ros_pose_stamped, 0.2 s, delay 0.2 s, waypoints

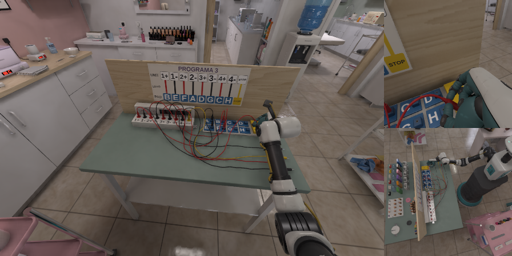R 674 -383 99, 55 39 -74, 63 -78 6, 0, tips 17 38 104, 19 57 107, 7 45 63, -10 43 56, -22 42 51. Base. Head -6 35. Camera 142 -13 567, 74 -8 -67, -10 -99 1
pose: {position: {x: 0.6736, y: -0.3827, z: 0.0995}, orientation: {x: -0.875, y: -0.320, z: -0.351, w: 0.095}}
gripper: {position: 0.0000}
thumb: {thumb_x: 0.0168, thumb_y: 0.0380, thumb_z: 0.1044}
index: {index_x: 0.0189, index_y: 0.0572, index_z: 0.1071}
middle: {middle_x: 0.0066, middle_y: 0.0447, middle_z: 0.0626}
ring: {ring_x: -0.0097, ring_y: 0.0432, ring_z: 0.0557}
little: {little_x: -0.0219, little_y: 0.0417, little_z: 0.0508}
base: {forward: 0.0000, left: 0.0000, turn_left: 0.000}
head: {pan: -0.101, tilt: 0.603}

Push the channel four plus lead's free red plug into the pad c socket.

pose: {position: {x: 0.7692, y: -0.3320, z: 0.0895}, orientation: {x: -0.825, y: -0.252, z: -0.485, w: 0.142}}
thumb: {thumb_x: 0.0214, thumb_y: 0.0623, thumb_z: 0.0867}
index: {index_x: 0.0246, index_y: 0.0321, index_z: 0.0852}
middle: {middle_x: 0.0066, middle_y: 0.0444, middle_z: 0.0632}
ring: {ring_x: -0.0098, ring_y: 0.0435, ring_z: 0.0555}
little: {little_x: -0.0216, little_y: 0.0417, little_z: 0.0509}
